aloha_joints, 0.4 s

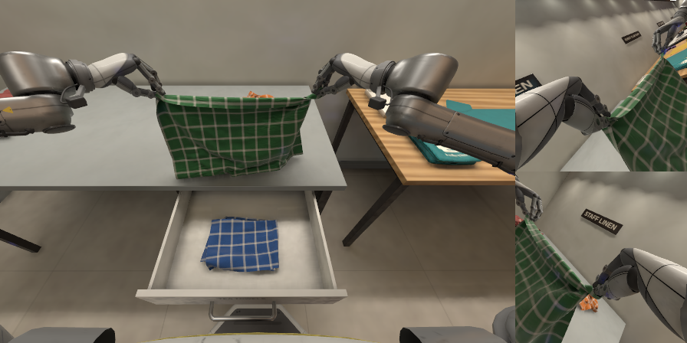R joints 49 72 -43 126 40 -33 48, 661 -174 1105, 48 37 -79, 63 49 61, 0, tips 18 46 135, 25 57 136, 6 55 136, -11 51 131. L joints 75 93 -84 118 43 3 52, 658 279 1105, 44 -41 -80, -59 53 -61, 0, tips 17 -41 134, 26 -54 136, 6 -53 136, -11 -51 132. Torso joints 668. Base. Head 0 49. Camera 133 1 1363, 66 0 -75, 0 -100 0
[1.308, 1.626, -1.471, 2.067, 0.759, 0.052, 0.903, 0.00, 0.017, -0.041, 0.134, 0.026, -0.054, 0.136, 0.006, -0.053, 0.136, -0.011, -0.051, 0.132, 0.852, 1.253, -0.748, 2.204, 0.698, -0.569, 0.840, 0.00, 0.018, 0.046, 0.135, 0.025, 0.057, 0.136, 0.006, 0.055, 0.136, -0.011, 0.051, 0.131, 0.668, 0.000, 0.000, 0.000, -0.001, 0.849]

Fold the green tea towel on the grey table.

[1.220, 1.482, -1.408, 1.912, 0.751, 0.027, 0.865, 0.00, 0.019, -0.059, 0.128, 0.022, -0.043, 0.131, 0.006, -0.046, 0.133, -0.011, -0.051, 0.132, 0.888, 1.143, -0.824, 2.030, 0.704, -0.526, 0.745, 0.00, 0.020, 0.064, 0.129, 0.023, 0.047, 0.132, 0.006, 0.047, 0.133, -0.011, 0.051, 0.131, 0.668, 0.000, 0.000, 0.000, 0.000, 0.849]
